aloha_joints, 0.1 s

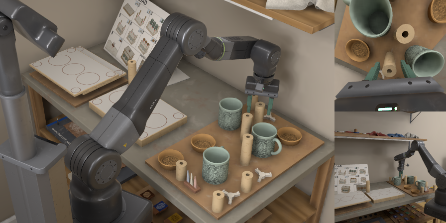R joints 18 59 50 0 72 -33, 675 -269 99, -1 0 -100, -27 96 0, 58. Torso joints 498. Base. Camera -771 -671 1142, 72 38 -58, 47 -88 1
[0.314, 1.022, 0.871, 0.000, 1.252, -0.584, 0.53, 0.498, 0.000, 0.000, 0.000]

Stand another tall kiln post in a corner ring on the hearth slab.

[0.314, 1.029, 0.872, 0.000, 1.243, -0.584, 0.53, 0.498, 0.000, 0.000, 0.000]
